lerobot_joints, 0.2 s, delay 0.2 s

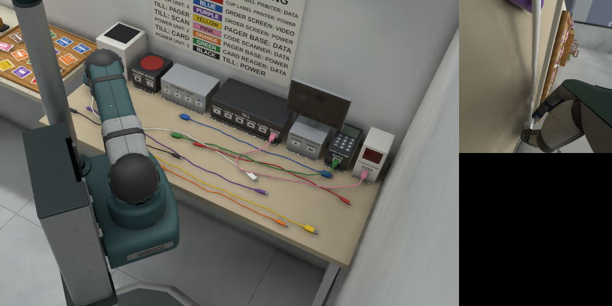R joints -87 73 71 -29 -69, 129 772 866, 60 60 -53, -71 70 0, 3, tips 15 34 124, 16 61 125, 7 43 68. Torso joints 711. Base. Camera -56 -688 2039, 31 60 -74, 92 -39 6
{"j1.pos": -86.9, "j2.pos": 73.5, "j3.pos": 70.8, "j4.pos": -29.4, "j5.pos": -69.3, "grip.pos": 4, "thumb_x.pos": 15.1, "thumb_y.pos": 33.6, "thumb_z.pos": 124.2, "index_x.pos": 15.7, "index_y.pos": 60.6, "index_z.pos": 125.1, "middle_x.pos": 6.7, "middle_y.pos": 43.4, "middle_z.pos": 68.0, "t1.pos": 711.5, "forward.pos": 0.0, "left.pos": 0.0, "turn_left.pos": 0.0}

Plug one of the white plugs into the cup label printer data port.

{"j1.pos": -86.9, "j2.pos": 70.5, "j3.pos": 73.2, "j4.pos": -28.7, "j5.pos": -69.3, "grip.pos": 0, "thumb_x.pos": 16.2, "thumb_y.pos": 46.6, "thumb_z.pos": 120.4, "index_x.pos": 17.3, "index_y.pos": 49.7, "index_z.pos": 121.4, "middle_x.pos": 6.7, "middle_y.pos": 43.4, "middle_z.pos": 64.6, "t1.pos": 711.5, "forward.pos": 0.0, "left.pos": 0.0, "turn_left.pos": 0.0}
